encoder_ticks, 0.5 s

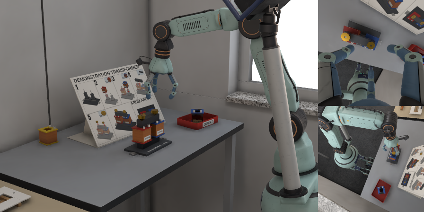R joints -5 3 88 -2 70 112, 478 37 214, 12 0 -99, -27 -96 -3, 87, tips 0 -52 147, 45 25 146, -44 26 147. Torso joints 110. Base. Camera -474 1721 717, 47 -84 -28, -87 -49 -1
1988,2086,3045,2027,2844,3317,87,0,-52,147,45,25,146,-44,26,147,110,0,0,2048

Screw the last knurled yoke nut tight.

1987,1890,3198,2024,2761,2968,89,0,-53,147,46,26,146,-45,27,147,110,0,0,2048
